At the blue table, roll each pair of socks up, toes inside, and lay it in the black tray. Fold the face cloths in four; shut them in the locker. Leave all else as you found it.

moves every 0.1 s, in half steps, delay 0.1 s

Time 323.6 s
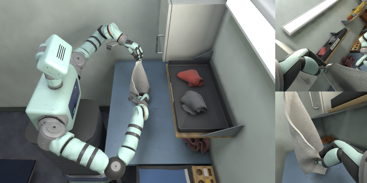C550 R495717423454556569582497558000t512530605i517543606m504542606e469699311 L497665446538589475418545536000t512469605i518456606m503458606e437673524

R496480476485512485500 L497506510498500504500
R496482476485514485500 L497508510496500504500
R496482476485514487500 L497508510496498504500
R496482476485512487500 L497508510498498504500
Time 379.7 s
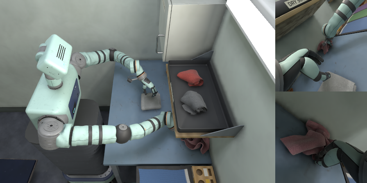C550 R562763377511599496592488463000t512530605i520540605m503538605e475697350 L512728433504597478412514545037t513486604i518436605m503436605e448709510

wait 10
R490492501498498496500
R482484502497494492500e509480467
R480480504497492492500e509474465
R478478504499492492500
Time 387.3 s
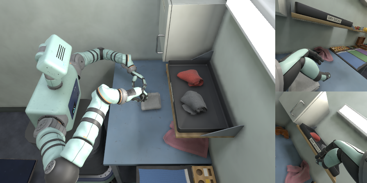C550 R500667376538591516584458535001t510530603i520543606m503546605e441636289 L495716435488557419401500514037t513486604i518436605m503436605e425715521

R509586495500506498500t501486500i500518499m501514499e528530503
R509588495500506498500i499510498m501509499e531532507
R509588495500506498500t501498500i498504499m500505500
R509586495500506500500t501500500
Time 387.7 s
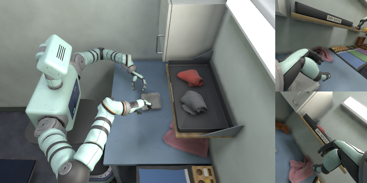C550 R503687375540590515585457531036t511514604i520564606m504563605e447643289 L495716435488557419401500514037t513486604i518436605m503436605e425715521

R509586495500506500500i499500500
R509588495500506498500
R509588495500506498500t501501500e533556509
R511586495500506498500e529556509
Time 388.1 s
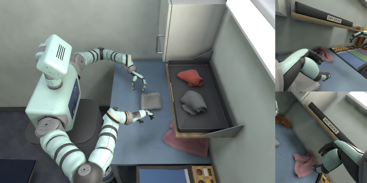C550 R506707374542590513586457527037t511514604i518564606m503564605e455655290 L495716435488557419401500514037t513486604i518436605m503436605e425715521

R517580494502506498500e525558510
R523574492502508498500e521556510
R527574494500508498500e523558516
R529572495500506496500e520554520
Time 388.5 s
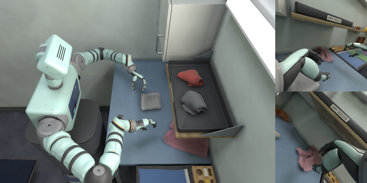C550 R510726373543590512587456522037t512515604i518564606m503564605e461667293 L495716435488557419401500514037t513486604i518436605m503436605e425715521

R529572495500506496500
R529572493500506498500
R529572493500508498500
R527566494500506496500e510550521
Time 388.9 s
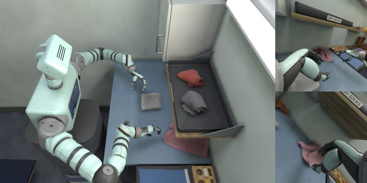C550 R518743371545589509587454517037t512515604i518564606m503564605e464680297 L495716435488557419401500514037t513486604i518436605m503436605e425715521

R514538497500504498500
R502510498
hold
hold
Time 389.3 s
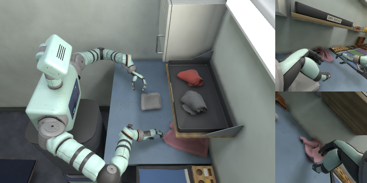C550 R520750371546588508587453515037t512515604i518564606m503564605e466687299 L495716435488557419401500514037t513486604i518436605m503436605e425715521

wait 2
R500496498
hold
R500496500
hold
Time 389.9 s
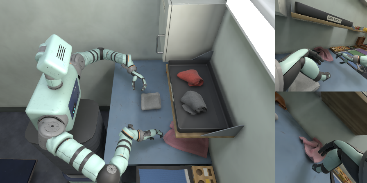C550 R521750371546588508587453515037t512515604i518564606m503564605e466686299 L495716435488557419401500514037t513486604i518436605m503436605e425715521

hold
hold
R516502502500502504500
R534508505499502510500
R539510510499502512500
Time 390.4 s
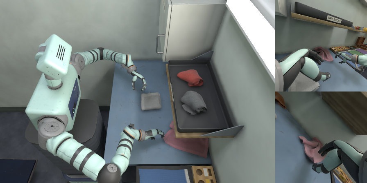C550 R523751371544590507588455514037t512515604i518564606m503564605e466686300 L495716435488557419401500514037t513486604i518436605m503436605e425715521

R541510510499502512500e519490532
R539510508499504512500e519488534
R538510506497504510500e517492534
R522510504497502508500
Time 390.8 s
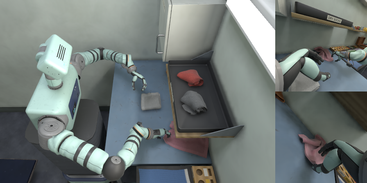C550 R533754373536593505592464513037t512515604i518564606m503564605e470685307 L495716435488557419401500514037t513486604i518436605m503436605e425715521

R506514501499500506500
R500514498500500504500
R500514498500500504500
R500516498500500504500
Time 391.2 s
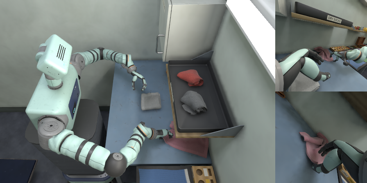C550 R535758374531595504594468513037t512515604i518564606m503564605e472685310 L495716435488557419401500514037t513486604i518436605m503436605e425715521

R498514500500500504500
R498506500
hold
hold
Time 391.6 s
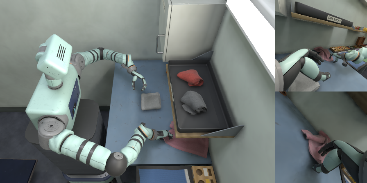C550 R535761374529596504595471513037t512515604i518564606m503564605e472687311 L495716435488557419401500514037t513486604i518436605m503436605e425715521

R498498498t501502500i500496499m500498500
Rt501504500i500494499m500495500
R500498500i500495500
R500498500t500504500i500496500m500495500
Ri500496500m500495500
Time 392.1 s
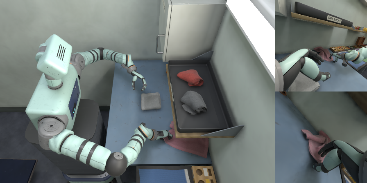C550 R535761374529596504595471513029t513518604i518559605m503560605e472687312 L495716435488557419401500514037t513486604i518436605m503436605e425715521

R498500498500500502500t500503500i500495500m500495500
Rm500495500
Rt500503500i500496500m500495500
R498498500t500503500i500496500m500495500
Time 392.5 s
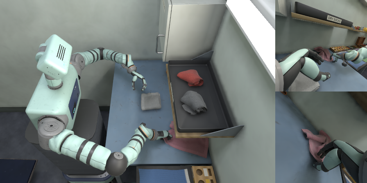C550 R535762374528596504595472513021t513521604i518554605m503554605e472687312 L495716435488557419401500514037t513486604i518436605m503436605e425715521

Rt500503500i500496500m500495500
R500500498t500503500i500496500m500495500
Rt500504500i500495500m500495500
Ri500495500m500495500
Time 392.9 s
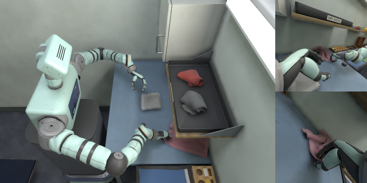C550 R536762374528596504595472513012t513524604i518550605m503548605e472687312 L495716435488557419401500514037t513486604i518436605m503436605e425715521

R498498500t500504500i500495500m500495500
R498500500t500504500i500495500m500495500
R498500500500500502500i500495500m500495500
Rt500504500i500495499m500495500
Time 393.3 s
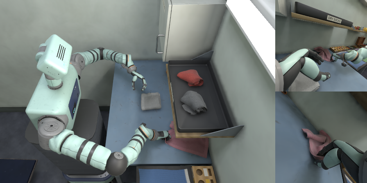C550 R536763374528596504595472513002t513528604i518544606m503543606e472687312 L495716435488557419401500514037t513486604i518436605m503436605e425715521

Rt500504500i499494498
Rt500503500m500496499
Rt501510497i498492497m501495497
Rt502521492i498486494m501491495
Rt503528487i498480490m501489493
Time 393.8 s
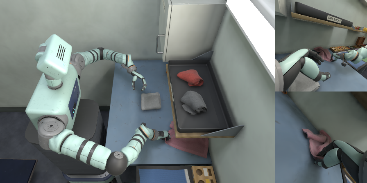C550 R536762374527596504595472513000t513529605i517542606m504541606e472687312 L495716435488557419401500514037t513486604i518436605m503436605e425715521

hold
Rm501489493
R496496498500500498500
R490480499500500496500
R484464498503500492500i498481490m502489494e497484488
